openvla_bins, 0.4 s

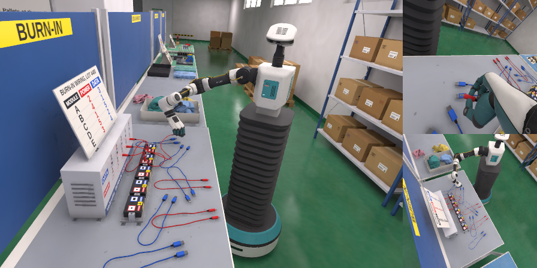R -139 15 1521, -2 85 53, 69 40 -61, 0, tips 18 36 106, 19 56 108, 7 46 62, -11 43 56, -22 42 51. Base. Camera 1619, 8 -89 -44

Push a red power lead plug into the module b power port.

112 142 62 91 113 170 0 128 130 126 128 126 126 128 128 128 128 128 128 128 128 128 128 128 128
